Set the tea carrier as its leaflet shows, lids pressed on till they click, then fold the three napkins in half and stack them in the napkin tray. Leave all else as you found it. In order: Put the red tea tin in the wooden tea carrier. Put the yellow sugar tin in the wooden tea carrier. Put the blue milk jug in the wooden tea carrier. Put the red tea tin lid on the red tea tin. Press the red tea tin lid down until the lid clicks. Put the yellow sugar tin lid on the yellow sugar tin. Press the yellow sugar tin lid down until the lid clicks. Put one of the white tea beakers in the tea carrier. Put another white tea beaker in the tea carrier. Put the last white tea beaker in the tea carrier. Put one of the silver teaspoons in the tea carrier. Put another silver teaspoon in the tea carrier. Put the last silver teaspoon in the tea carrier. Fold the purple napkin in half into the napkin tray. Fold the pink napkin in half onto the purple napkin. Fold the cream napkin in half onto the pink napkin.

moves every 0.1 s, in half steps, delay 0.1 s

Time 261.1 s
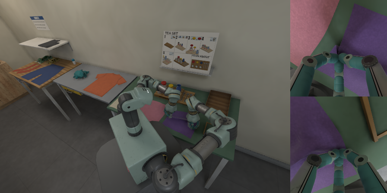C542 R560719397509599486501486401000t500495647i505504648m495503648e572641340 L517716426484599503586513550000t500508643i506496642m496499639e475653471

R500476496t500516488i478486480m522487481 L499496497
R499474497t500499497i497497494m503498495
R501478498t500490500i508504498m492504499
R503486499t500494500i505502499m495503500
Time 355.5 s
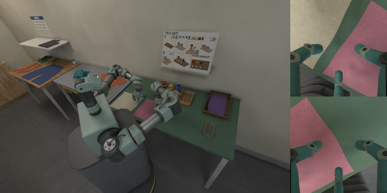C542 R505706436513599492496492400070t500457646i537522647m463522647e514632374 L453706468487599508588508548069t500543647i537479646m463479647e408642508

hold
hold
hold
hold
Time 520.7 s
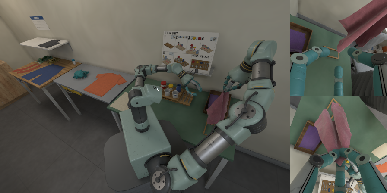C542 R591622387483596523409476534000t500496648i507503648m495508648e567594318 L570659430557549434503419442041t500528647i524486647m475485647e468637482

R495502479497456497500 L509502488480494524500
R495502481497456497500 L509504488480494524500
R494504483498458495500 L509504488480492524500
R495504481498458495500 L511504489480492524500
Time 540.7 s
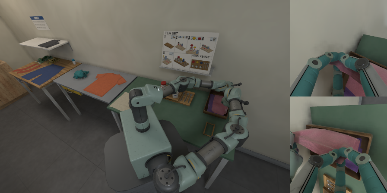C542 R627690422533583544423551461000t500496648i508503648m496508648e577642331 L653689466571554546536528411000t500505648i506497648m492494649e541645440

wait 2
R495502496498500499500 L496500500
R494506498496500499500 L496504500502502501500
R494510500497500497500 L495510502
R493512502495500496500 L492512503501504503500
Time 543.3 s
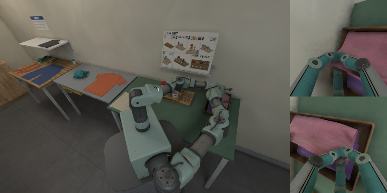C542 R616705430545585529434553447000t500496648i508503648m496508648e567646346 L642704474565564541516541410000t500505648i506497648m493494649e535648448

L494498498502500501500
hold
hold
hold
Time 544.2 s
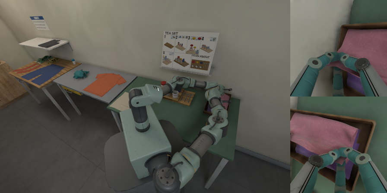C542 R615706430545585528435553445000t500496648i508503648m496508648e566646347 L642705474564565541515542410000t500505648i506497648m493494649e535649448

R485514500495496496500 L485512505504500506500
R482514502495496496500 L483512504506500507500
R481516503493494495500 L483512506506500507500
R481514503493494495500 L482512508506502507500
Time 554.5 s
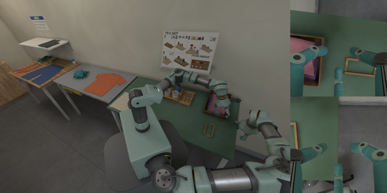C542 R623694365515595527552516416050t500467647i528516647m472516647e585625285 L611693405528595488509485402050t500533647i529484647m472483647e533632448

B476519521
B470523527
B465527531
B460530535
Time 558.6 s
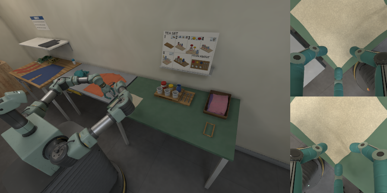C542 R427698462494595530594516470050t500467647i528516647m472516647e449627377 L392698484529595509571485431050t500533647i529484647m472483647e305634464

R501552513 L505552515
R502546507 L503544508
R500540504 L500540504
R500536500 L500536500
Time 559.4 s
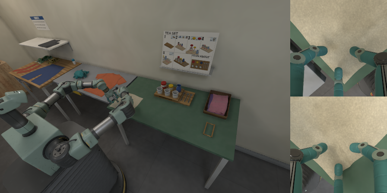C542 R427714465494595530594516470050t500467647i528516647m472516647e447638380 L393714487529595509571485431050t500533647i529484647m472483647e308645464

R499516497 L499516497
R499510497 L499510497
R499506497 L499508497
R497502497 L498504495
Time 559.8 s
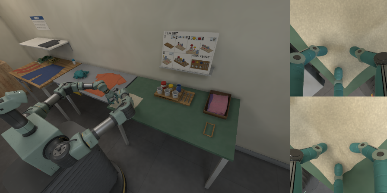C542 R427717465494595530594516470049t500467647i528516647m472516647e447640381 L393717487529595509571485431050t500533647i529484647m472483647e308647463

R496502494
R495500491m499501500 L495500491
R494500489 L494500489
R492500488m497500501 L491498486m498501501
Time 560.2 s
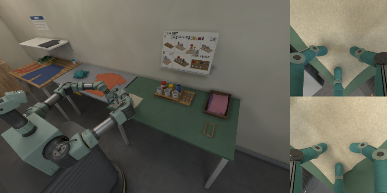C542 R427717464494595530594516470048t500467647i528516647m474516646e447641381 L393718487529595509571485431049t500533647i529484647m474483646e308647463

R491498486m496500501 L489498483m496501501
R489498483m495501501 L486498480
R488498480m494501501 L487498478m495500501
R489498479m494501501 L485498477
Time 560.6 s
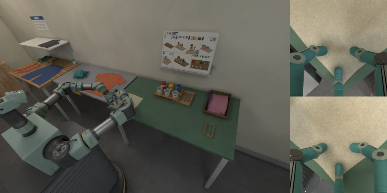C542 R425717462494595530594516470048t500467647i528516647m474516646e448640379 L391718484529595509571485431048t500533647i529484647m474484646e306647464

R487498478m494501501 L486498475m495499501
R487498478m493501502 L485498477500498500500
R486498480 L485498477m494499501
R488498480m493502502 L485498477
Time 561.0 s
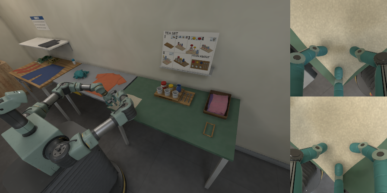C542 R424717459494595530594516470049t500467647i528516647m473516646e450639378 L389718481529595509571485431049t500533647i529484647m473485646e303646465

R488500480 L488498476m494498502
R488500480m493502502 L487498478
R488500480 L488498480m494498502
R489500483m492501502 L488500480
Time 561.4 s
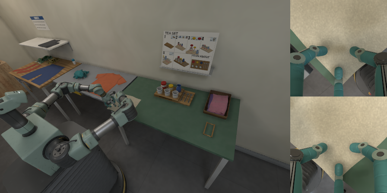C542 R422717456494595531594516470049t500467647i528516647m473516646e451639376 L387717477529595510571485431049t500533647i529484647m473484646e301646465

R491500484 L489500483m493498501
R492500486 L491500486
R494500489m492502501 L494500489
Rm492502501
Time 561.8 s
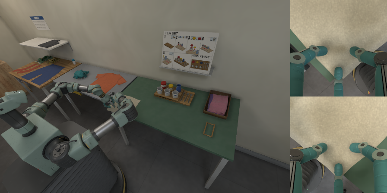C542 R421717454494595531594516470049t500467647i528516647m472516647e452638375 L385717475529595509571485431049t500533647i529484647m473484646e299646465

Lm492498502
hold
R500500496
hold
L497500497m492498502
R500500496 L498500495
R497500492 L497500492
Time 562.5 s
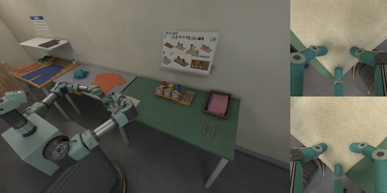C542 R420717453494595530594516470050t500467647i528516647m471516646e452638375 L385717474529595509571485431049t500533647i529484647m472484646e299645465

R497498492m493503502 L495498491m491498502
R497494492 L494494493
R497488490m494503502 L494486493
R498482489 L492480493
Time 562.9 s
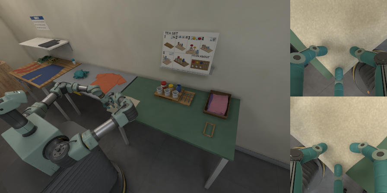C542 R420717452494595530594516470051t500467647i528516647m469517647e452638374 L385717473529595509571485431051t500533647i529484647m470484647e298645465

R497476486502500501500 L489476489501500496500m496498500
R498474484506498500500m502499499 L487474489502500494500m504500499
R496478477512498503500t500499500i501501500m504499498 L482478486503502488500t500501500i501499500m506501499
R498484471518498503500m505499498 L477482487505502483500m505501499
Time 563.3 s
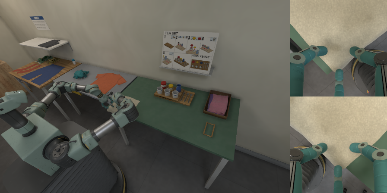C542 R420713450494595532594516471053t500467647i528516647m466518648e454636372 L383714472531595510571484431053t500533647i529484647m466482648e296644466

R499488465526498506500t500498500i502501500m502500499 L470488484508504475500t500502500i502499499m502500499
R498488461532496506500 L466490478510504469500
R497490458536496508500t500498500i502501500m499500500 L462492477509504465500t500502500i502499500m499499500
R496492455538496508500 L464492477510504463500
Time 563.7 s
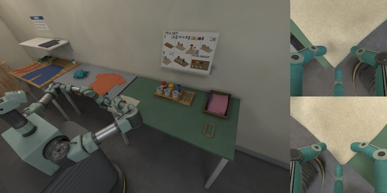C542 R419711445490588546594523475054t500465647i530517647m470518646e460637363 L378712469545588513567477429054t500535647i530483646m470482647e285646466

R497498458537496510500t500498500i502501500m499501500 L465498480510504463500t500502500
R500504461537498510500t500499500 L466504482510502463500
R503508465537498510500t500499500m499501500 L467508485510502463500t500502500i501499500m498499500
R504512467538498508500t500499500 L468512488510502463500
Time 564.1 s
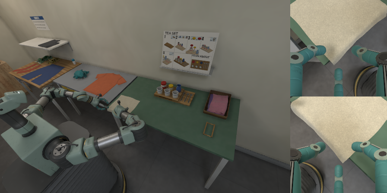C542 R419711439485575564593533483058t500463647i532519647m469518646e467646348 L373711466563576517559467426057t500537647i531482647m469482647e269654464

R503512469538498508500t500498500i501501500m498501500 L470512488508502462500i502499500
R502512468537498510500 L470514488508502462500t500501500
R501512470537498510500i502501500e490604410 L472512489510502463500t500501500m499499500
R502512473533498509500e478618408 L475512488509502467500t500501500e441576449
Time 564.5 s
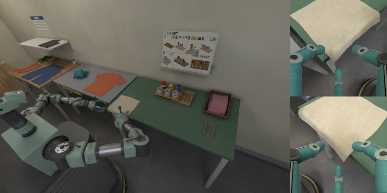C542 R420713434480559578591541492061t500461647i533519647m467519646e469659333 L368713464578559520550459424060t500538647i533481647m467481647e255664458

R506514474529500507500t500499500m499500500e466622411 L478512489507500471500t500501500i501499500m499499500e448590441
R509516478529500507500e457616417 L479516494507500471500t500501500e452604430
R508522480531500508500e449612422 L480522496509500467500e459608419
R510526480536502508500t500499500m499501500e443604426 L479526498509500465500t500501500i501499500m499500500e464602415
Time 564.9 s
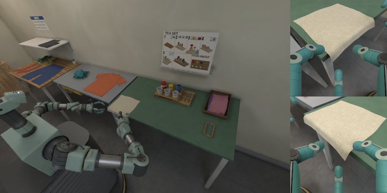C542 R420715431477543587589546501062t500461647i534520647m466519646e465678318 L365715463588543522542454421062t500539647i534480647m466480647e245679448

R508526480536502508500e440592434 L479526498509498465500e473592416
R509526482536502508500i501500500e441580447 L481526499509498467500i501500500e482580424
R507526488533502509500e444570463 L487526501508498469500
R505524498531500508500 L494526504508500469500
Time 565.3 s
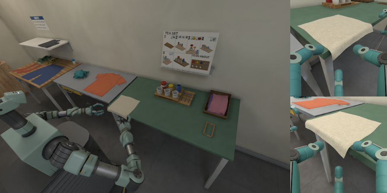C542 R422719428476523594587549511064t500460647i534520647m466520646e455694306 L362719463594523524532451419064t500540647i535480647m466480647e239694434

R504524506529500507500 L502524507508500469500
R503518508524500505500 L504518506507500477500
hold
L502502501502498494500
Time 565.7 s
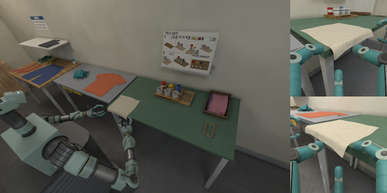C542 R423723429475506597585550519064t500460647i535520647m466520646e447704304 L363723464597507524524450417064t500540647i535480647m466480647e241703426

R498498499 L501498498
hold
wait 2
Ri501501500m499500500
R501498503502500501500t500498500i502502500m498501500 L504498501501500498500t500503500i502499500m498499500
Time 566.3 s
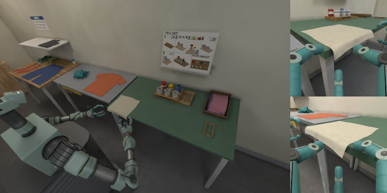C542 R423723429475505597585550519064t500460647i535520647m466520646e446705304 L363723464597505525524450417064t500540647i535480647m466480647e242705425

R502500507504500501500t500496500i503502500m497502500 L510500502501500496500t500504500i503498500m496498500
R500502517506500502500 L519502505502500494500i503498500
R496502526506500502500m498501500 L527502508502500494500
R495502535506500502500 L534502511502500494500
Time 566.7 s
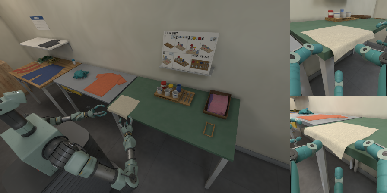C542 R423723431475503597584550520070t500456647i537521647m463522646e445706305 L365723465597503525523450416071t500543647i537479647m463479647e243706425

R491500539506500502500e496512543 L538500513e541508522
R491498539e498506544 L541500512501500496500e540504524
R491496535t500501500i499499500m501499500e501504541 L538496513501500498500t500499500i499501500m501501500
R494492528t500505499i494497499m505497499e503500531 L529494507t500495499i494503499m506503499
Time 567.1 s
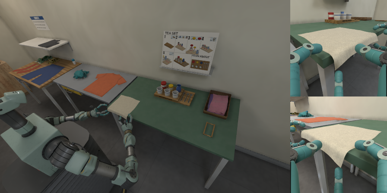C542 R422724438475500597584550522071t500456647i537522647m462522646e444708312 L372724468597500525522450416071t500544647i538478647m462478647e250708427

R495490519t500503500i497498500m503498500e504498523 L520490504t500497500i497502500m503502500
R496488509t500503500i496498500m503498500e504496512 L508488501t500497500i496502500m504502500
R497488501t500506499i492496498m508496499e504496506 L503486499t500494499i492504498m508504498
R496488494t500501500i499499500m501500500e504496500 L496486494t500499500i499501500m501501500
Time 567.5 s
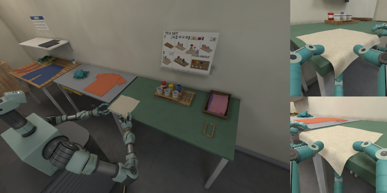C542 R421723441475500597584550522062t500460646i533519646m466519646e444708316 L375723469597500525522450416062t500540646i533481646m466481647e253709429

R495488491t500504499i495497499m505497499e504496495 L493486491t500496499i495503499m505503499
R495486491t500502501i500500501m501499501e502496494 L492486488t500493499i492505498m509505498
R497486492t500502500i498499500m502498500e501498496 L494488487m509505498e493494502
R498488495t500505499i493496498m507496498e503498499 L495488490t500492498i490505497m511507496
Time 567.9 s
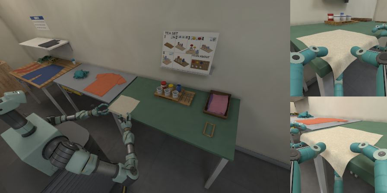C542 R420721440475500597584550522053t500465646i529517646m471517646e445708315 L374721467597500525522450416047t500533645i525485645m473484645e252709429

R497490497t500504500i497498500m503498500e504496501 L497490492t500495500i495503500m506504499
Ri498499501m503499501e504496501 L496492494t500493499i493504499m507504499
R499492497t500503501i499499502m501499502 Lt500500502i503498503m497498503
Rt500504501i497498501m503499501 L497494497t500504502m495497503
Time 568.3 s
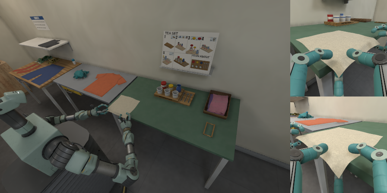C542 R420720440475500597584550522045t500469646i526515646m474515646e445707314 L374720466597500525522450416028t500525644i518490643m482490643e251708429

Rt500504500m503498500 L498494495t500500501i500500501m500500501
Ri496498499m504498499 Lt500499501i502499501m498499501
Rt500506498i491495497m509495497 Lt500497499i497502499m503502499
Rt500501500i500501500m500500501 Lt500500501i502499501m498499501
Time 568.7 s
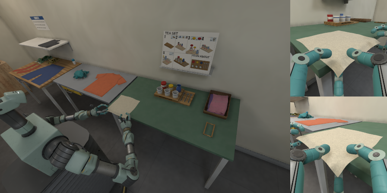C542 R420719440475500597584550522036t500473646i522513646m478513646e445707314 L373719466597500525522450416034t500526646i521488646m479488646e251708428

Rt500502501i500500501m500500501 Lt500498501i500500501m501500501
R498498499t500501500i499499500m501499500 Lt500498500i498501500m502501500
Rt500502500i500500501m500499500 L499498497t500498500i499501501m501500501
Rt500501500m499500500 Lt500496498i495503498m505503498
R499498497t500503500i499499500m501500500 Lt500497500i499501500m502501500
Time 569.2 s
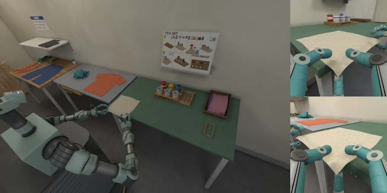C542 R420719440475500597584550522030t500476646i519511646m481511646e445707314 L373719466597500525522450416031t500524646i520488646m480488646e251708428

Rt500502499i496497498m504498499 Lt500497500i497502499m503502499
R499498497t500502500i498499500m502499500 L499500497t500500501i501500501m499500501
Rt500502500i496498499m503498499 Lt500498499i497502499m503502499
Rt500500501i501501501m499501501 Lt500500501i501499501m499499501
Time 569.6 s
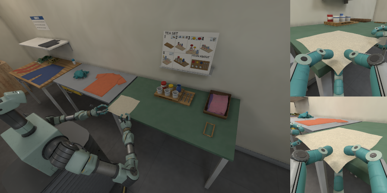C542 R420720440475500597584550522025t500479646i517510646m482510646e445707314 L373720466597500525522450416025t500521646i517490646m483490646e250708428

hold
Rm499501501 L500496500t500501501
hold
hold
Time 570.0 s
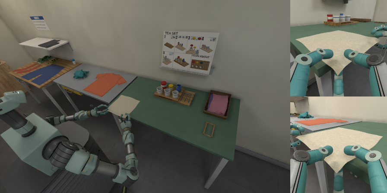C542 R420720440475500597584550522026t500479647i518510647m482511647e445707314 L373720466597500525522450416026t500521647i518490647m482489647e251708428

hold
R498498499t500501500m501499500 L503498499t500499500
Rt500504499i495497498m505497498 L506498500t500495498i495503498m505503498
R496498499t500503500i497498500m503498500 Lt500496500i497502500m503502500
R498498499t500505500i496498500m504498500 Lt500495500i496502500m504502500
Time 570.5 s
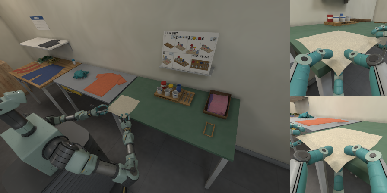C542 R420720440475500597584550522024t500480646i517510646m483510646e445707314 L374720466597500525522450416024t500519647i517490646m483490646e251708428

R498500499i497498501m503498501 L501500498t500496501i497502501m503502501
Rt500505500i496498500m504498500 Lt500495500i496502500m504502500
Rt500505500i496497500m504497500 Lt500495500i496503500m504503500
Rt500505500i496497500m505497500 Lt500494500i496503500m504503500
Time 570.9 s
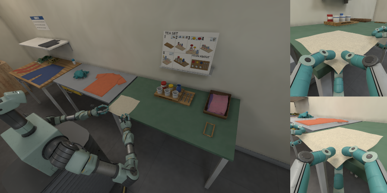C542 R420720440475500597584550522014t500485646i513508647m487507647e445707314 L374720466597500525522450416013t500513647i513492647m487492647e252709428

Rt500505500i496497500m505497500 L498498499t500495500i496503500m504503500
Rt500505500i495498500m505497500 Lt500494500i495502500m505502500
Rt500505500i495498500m505497500 Lt500494500i495502500m505503500
Rt500506500i494498500m507496499 Lt500493499i495503500m506504499
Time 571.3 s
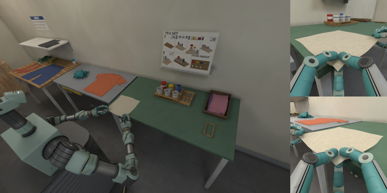C542 R420720440475500597584550522004t500491647i509504647m491505648e445707314 L374720466597500525522450416003t500508647i508495647m491494647e252709428

Rt500506499i493497499m503498498 Lt500493498i495503499m503502498
Rt500507499i492497499 Lt500496498i494504499
Rt500506497i492496496m511494495 Lt500492496i494503497m508506496
Rt500510494i487493491m517490491 Lt500488494i489506493m514510493
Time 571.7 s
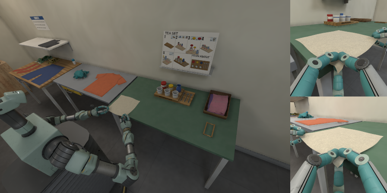C542 R420720440475500597584550522000t500494648i506504649m490506649e445707314 L374720466597500525522450416000t500506649i506497649m491493648e252708428

Rt500514492i482489487m522486487 Lt500484492i485509489m518512489
Rt500515492 Lt500484491i484509488m519512488
Rm521487487
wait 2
R498492499497500501500 L501492498497502501500i485509489
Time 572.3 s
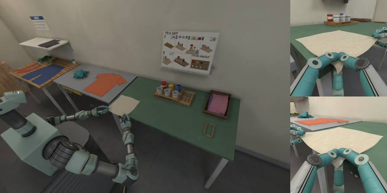C542 R420720440475500597584550522000t500494648i506503649m492505649e445707314 L374720466597500525522450416000t500506649i505497647m491493648e252708428

R498484499495498502500 L500484500492502503500
R501474503491498505500 L501474503490502505500
R501470503486496508500 L503470503486504508500
R501464503483496511500 L505464504484504509500
